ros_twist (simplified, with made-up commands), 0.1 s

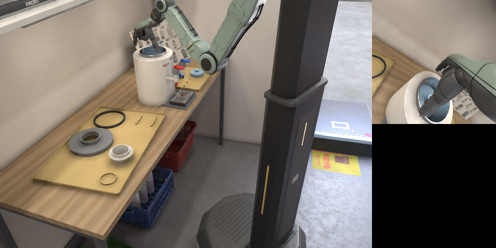R 684 66 1116, 10 -6 -99, 97 25 8, 83, tips 19 -13 147, 20 125 148, 8 53 89, -13 48 79. Base. Camera -609 1018 1683, 61 -57 -55, -70 -71 -4

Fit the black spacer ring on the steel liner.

twist: {linear: {x: 0.000, y: 0.000, z: 0.000}, angular: {x: 0.00, y: 0.00, z: 0.00}}
gripper: {position: 0.083}
thumb: {thumb_x: 0.000, thumb_y: 0.000, thumb_z: 0.000}
index: {index_x: 0.000, index_y: -0.015, index_z: 0.005}
middle: {middle_x: 0.000, middle_y: 0.000, middle_z: 0.000}
ring: {ring_x: 0.000, ring_y: 0.000, ring_z: 0.000}
cmd_vel: {linear: {x: 0.000, y: 0.000}, angular: {z: 0.00}}
